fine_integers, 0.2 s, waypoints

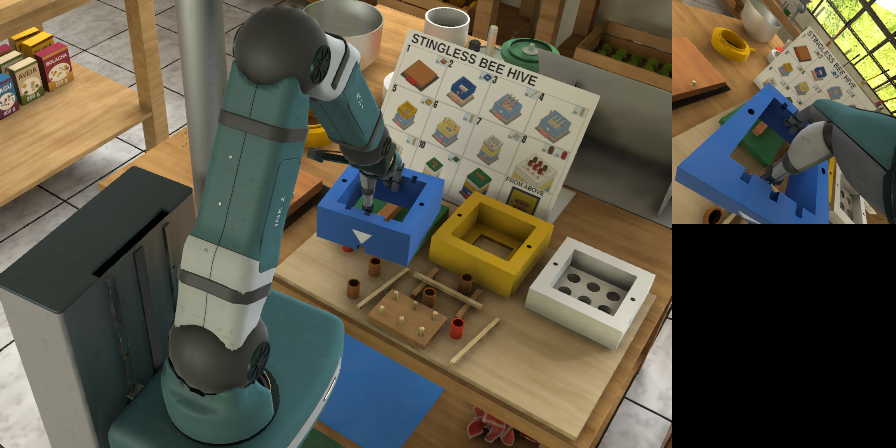R 33 516 170, 0 2 -100, -2 100 2, 86, tips 13 0 126, 21 104 125, 4 99 128. Base. Camera 440 -488 1053, -33 68 -66, 88 46 4
3276,51554,17042,367,-31409,-362,8649,1319,10,12609,2116,10385,12486,401,9932,12761,0,0,0

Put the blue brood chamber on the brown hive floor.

3268,51562,17122,374,-31411,-382,9600,1890,-4400,10413,2123,10541,12365,50,13834,11062,-1657,0,-2
